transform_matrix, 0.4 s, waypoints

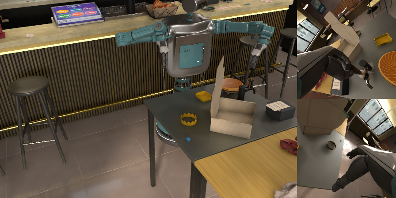R 425 -330 271, 0 0 -100, 97 -26 0, 96, tips 15 -12 123, 21 106 124, 4 106 125. L 633 191 248, 0 1 -100, -55 84 1, 19, tips 15 -30 124, 24 -65 125, 6 -64 124. Base. Camera 2015 -948 997, -82 26 -50, 32 95 -3
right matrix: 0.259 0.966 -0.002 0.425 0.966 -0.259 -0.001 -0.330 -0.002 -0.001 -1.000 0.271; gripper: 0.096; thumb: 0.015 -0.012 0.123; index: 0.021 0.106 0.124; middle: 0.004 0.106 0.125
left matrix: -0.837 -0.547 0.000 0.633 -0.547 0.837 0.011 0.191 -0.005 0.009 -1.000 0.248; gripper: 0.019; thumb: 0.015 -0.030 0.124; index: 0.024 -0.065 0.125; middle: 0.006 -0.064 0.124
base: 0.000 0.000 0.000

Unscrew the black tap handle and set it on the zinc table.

right matrix: 0.259 0.966 -0.002 0.426 0.966 -0.259 -0.002 -0.330 -0.002 -0.001 -1.000 0.270
left matrix: -0.190 -0.982 -0.004 0.633 -0.982 0.190 0.001 0.189 -0.001 0.004 -1.000 0.248; gripper: 0.004; thumb: 0.017 -0.048 0.118; index: 0.023 -0.055 0.122; middle: 0.005 -0.057 0.122
